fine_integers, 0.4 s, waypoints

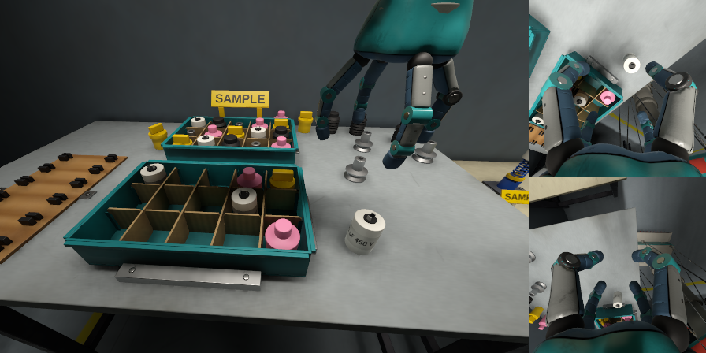R 388 -359 199, 0 0 -100, -72 70 0, 56, tips 0 -34 123, 34 0 124, 0 34 123, -35 0 124. L 400 -49 188, 0 0 -100, 16 -99 0, 98, tips 0 56 123, 55 0 123, 0 -56 123, -55 0 123. Base. Head 14 37. Camera 159 22 283, 78 20 -60, 25 -97 0
38779,-35876,19873,12215,-28906,8,5556,0,-3449,12279,3440,0,12363,0,3448,12303,-3471,0,12360,40027,-4893,18753,31313,2501,77,9790,0,5552,12297,5538,0,12314,0,-5578,12312,-5534,0,12316,0,0,0,2514,6410

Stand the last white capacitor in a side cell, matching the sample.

38983,-35911,19818,12207,-28895,0,5620,0,-3451,12274,3452,0,12358,0,3504,12345,-3480,0,12355,40202,-4904,18672,31310,2507,70,9790,0,5538,12255,5644,0,12285,0,-5605,12252,-5570,0,12313,-1017,352,-827,2521,6409
